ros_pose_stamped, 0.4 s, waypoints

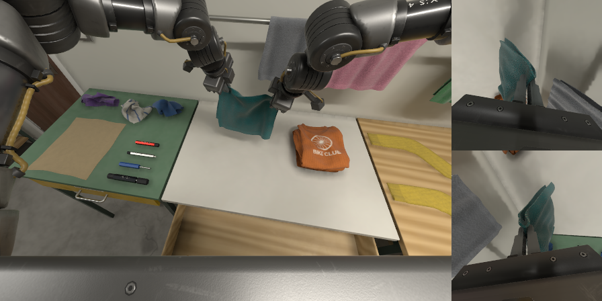R 597 -161 1180, 59 6 -81, -77 36 -53, 5. L 664 -2 1181, 47 -25 -85, 77 -36 53, 5. Base. Head 0 54. Camera 123 0 1556, 58 0 -81, 0 -100 0
right_pose: {position: {x: 0.5973, y: -0.1612, z: 1.1800}, orientation: {x: -0.544, y: 0.780, z: -0.151, w: 0.271}}
right_gripper: {position: 0.0051}
left_pose: {position: {x: 0.6636, y: -0.0023, z: 1.1809}, orientation: {x: 0.813, y: 0.511, z: 0.138, w: 0.240}}
left_gripper: {position: 0.0051}
base: {forward: 0.0000, left: 0.0000, turn_left: 0.000}
head: {pan: 0.000, tilt: 0.950}

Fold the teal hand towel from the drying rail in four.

right_pose: {position: {x: 0.5975, y: -0.1828, z: 1.1181}, orientation: {x: -0.527, y: 0.799, z: -0.130, w: 0.259}}
right_gripper: {position: 0.0000}
left_pose: {position: {x: 0.6784, y: -0.0289, z: 1.1188}, orientation: {x: 0.831, y: 0.497, z: 0.120, w: 0.221}}
left_gripper: {position: 0.0000}
base: {forward: -0.0002, left: 0.0000, turn_left: 0.000}
